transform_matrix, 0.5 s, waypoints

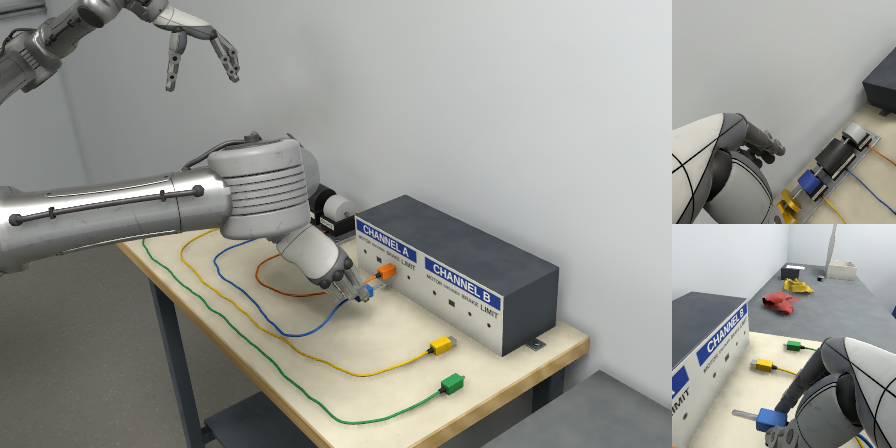R 651 -116 68, 49 6 -87, 12 -99 0, 5, tips 16 34 134, 17 63 136, 7 48 68, -11 46 60. L 543 349 318, 0 0 -100, -100 0 0, 104, tips 9 10 133, 25 -112 135, 7 -113 135, -11 -113 131. Camera 302 -1044 703, 29 84 -46, 93 -37 -8
right matrix: 0.862 0.118 0.493 0.651 0.102 -0.993 0.059 -0.116 0.497 0.000 -0.868 0.068; gripper: 0.005; thumb: 0.016 0.034 0.134; index: 0.017 0.063 0.136; middle: 0.007 0.048 0.068; ring: -0.011 0.046 0.060
left matrix: 0.001 -1.000 -0.002 0.543 -1.000 -0.001 -0.001 0.349 0.001 0.002 -1.000 0.318; gripper: 0.104; thumb: 0.009 0.010 0.133; index: 0.025 -0.112 0.135; middle: 0.007 -0.113 0.135; ring: -0.011 -0.113 0.131

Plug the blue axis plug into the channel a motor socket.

right matrix: 0.855 0.174 0.489 0.650 0.154 -0.985 0.080 -0.003 0.496 0.007 -0.868 0.065; gripper: 0.000; thumb: 0.017 0.047 0.131; index: 0.019 0.050 0.132
left matrix: 0.000 -1.000 -0.002 0.543 -1.000 0.000 -0.001 0.349 0.001 0.002 -1.000 0.317
